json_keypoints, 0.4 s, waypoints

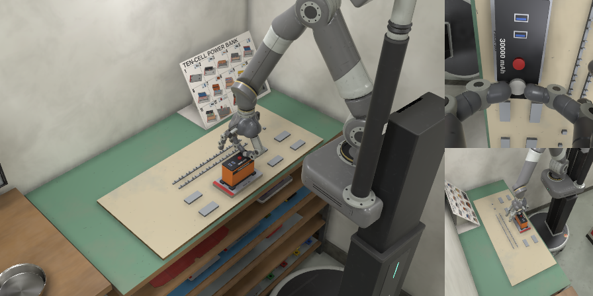R 434 145 121, -1 0 -100, 99 10 -1, 14, tips 0 -21 158, 30 95 175, 0 16 160, -30 96 176. Base. Camera -597 1073 1278, 61 -48 -63, -63 -78 0
{"arm": {"points": [435.9, 145.3, 241.5, 417.4, 143.3, 121.7, 451.5, 146.9, 121.3], "thumb": [0.0, -21.3, 157.9], "index": [30.3, 95.1, 175.3], "middle": [0.0, 16.4, 159.6], "ring": [-30.3, 96.2, 175.9]}, "base": [0.0, 0.0, 0.000]}

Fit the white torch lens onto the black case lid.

{"arm": {"points": [436.0, 145.6, 253.6, 415.3, 143.3, 133.8, 453.7, 147.3, 133.3], "thumb": [0.0, -22.5, 157.9], "index": [30.3, 117.7, 162.7], "middle": [0.0, 19.8, 159.6], "ring": [-30.3, 118.2, 162.3]}, "base": [-0.1, 0.1, 0.000]}
